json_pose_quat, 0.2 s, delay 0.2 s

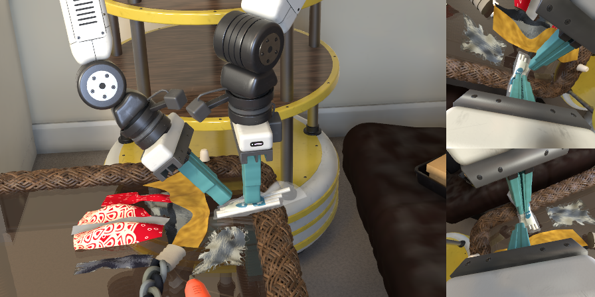R 629 -9 18, 11 66 -74, 99 -16 0, 0. L 652 37 33, -7 0 -100, -99 -9 7, 2. Camera 1622 -21 681, -86 2 -50, 4 100 -4
{"right": {"position": [0.629, -0.009, 0.018], "rotation": [0.232, -0.712, -0.603, -0.274], "gripper": 0.000}, "left": {"position": [0.652, 0.037, 0.033], "rotation": [0.024, 0.737, -0.675, -0.024], "gripper": 0.002}}

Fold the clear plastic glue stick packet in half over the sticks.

{"right": {"position": [0.629, -0.010, 0.016], "rotation": [0.232, -0.713, -0.603, -0.274]}, "left": {"position": [0.651, 0.038, 0.034], "rotation": [0.027, 0.737, -0.675, -0.021], "gripper": 0.026}}
